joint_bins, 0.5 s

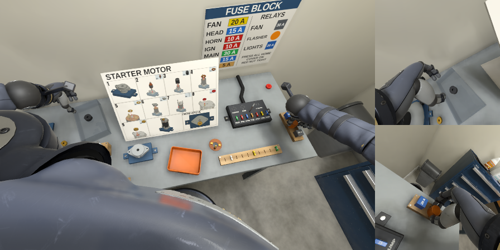R joints 64 30 -99 69 35 -76 116, 613 -275 44, 1 -3 -100, 56 -83 3, 25, tips 15 24 125, 24 65 126, 6 64 126, -10 40 66, -21 39 60. L joints 71 115 -112 120 25 -37 87, 278 573 160, 0 0 -100, -75 -66 0, 44, tips 15 -17 124, 23 -77 125, 6 -76 125, -10 -40 66, -21 -39 60. Torso joints 857. Base. Head 23 63. Camera 108 25 708, 42 18 -89, 39 -92 0

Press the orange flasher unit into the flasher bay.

134 131 131 139 130 118 126 19 130 142 122 127 120 125 127 120 125 128 128 125 129 128 125 128 128 128 128 128 128 128 118 128 128 128 128 128 128 128 128 128 128 128 128 128 128 128 128 128 128 128 128 128
